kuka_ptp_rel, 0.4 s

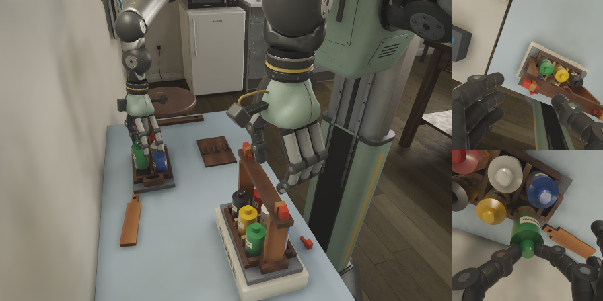R joints 83 51 -99 104 -67 -12 35, 543 -248 154, 17 9 -98, -26 96 4, 11, tips 0 -15 144, 23 78 145, 0 14 146, -23 78 145. L joints 138 47 -131 122 -72 25 -107, 454 264 364, 0 0 -100, 9 -100 0, 54, tips 0 37 145, 23 -35 147, 0 -35 147, -23 -35 147. Torso joints 834. Base. Camera 717 552 657, -42 -71 -57, -86 51 0

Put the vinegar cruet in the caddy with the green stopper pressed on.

R: PTP_REL {A1 -0.74, A2 -0.05, A3 -0.20, A4 -0.32, A5 0.73, A6 -0.48, A7 -0.43}
R: GRIP(0.0)
L: PTP_REL {A1 -0.03, A2 -0.03, A3 0.00, A4 -0.05, A5 0.01, A6 0.00, A7 -0.02}
L: GRIP(54.0)
